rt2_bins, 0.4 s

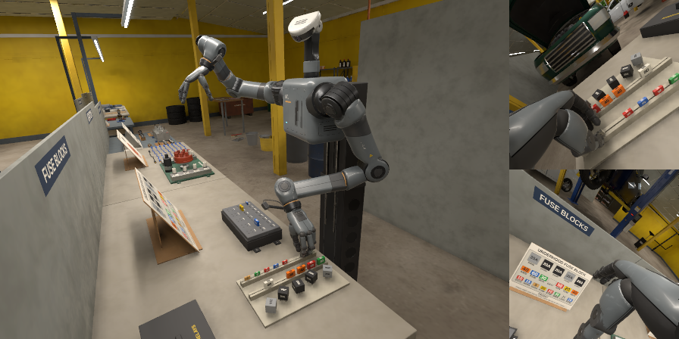R 505 -161 547, 0 0 -100, 100 0 0, 96, tips 17 -13 122, 29 106 123, 6 107 125, -18 107 121. L 255 329 50, -1 10 -100, 19 -98 -10, 16, tips 17 -31 124, 25 -63 125, 6 -63 125, -13 -40 67. Base. Camera 587 1027 626, -24 -91 -33, -96 28 -6

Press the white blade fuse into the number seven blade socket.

0 128 128 128 128 128 128 0 128 128 128 128 128 128 128 128 128 128 128 128 128 129 124 128 128 128 211 128 128 128 128 128 128 128 128 128 128 128 128 128 128 128
